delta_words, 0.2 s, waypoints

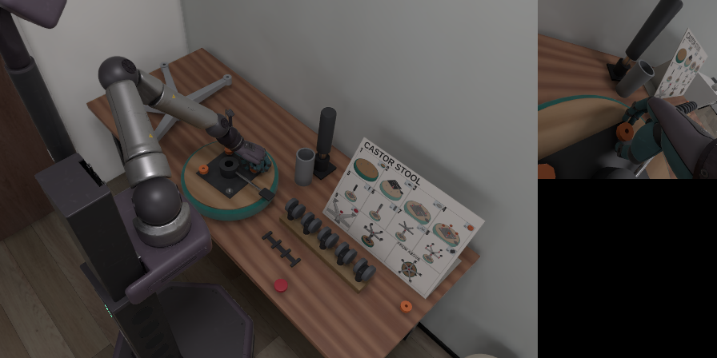R -39 1222 1058, 0 100 0, 100 0 -6, 40, tips 15 19 124, 24 74 125, 6 75 126, -10 40 66, -22 39 59. Base. Camera 1307, 1 77 64, 100 -1 0

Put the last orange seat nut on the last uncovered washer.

R right 10 up 30 near 10 tipaway 0 open 4t500498500i500502500m501502500r500500500l500500500 B500500500
